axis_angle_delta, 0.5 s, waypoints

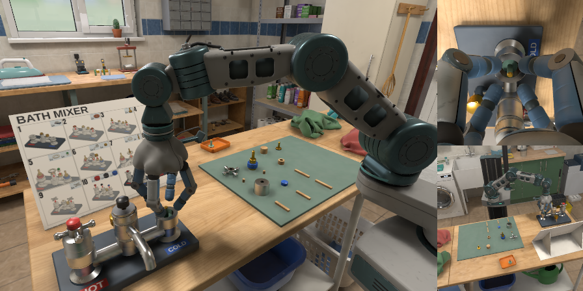R 385 506 119, 0 -1 -100, -85 52 0, 35, tips 0 -27 157, 28 0 157, 0 27 157, -27 0 157. Base. Camera -105 592 478, 84 -36 -41, -39 -92 2

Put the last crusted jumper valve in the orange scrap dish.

position: 0.0 0.0 -1.2; rotation: 0.07 -0.04 -1.00 0.6; gripper: 3.1; thumb: 0.0 0.4 0.0; index: -0.4 0.0 0.0; middle: 0.0 -0.5 0.0; ring: 0.4 0.0 0.0
base: 0.0 0.0 0.1
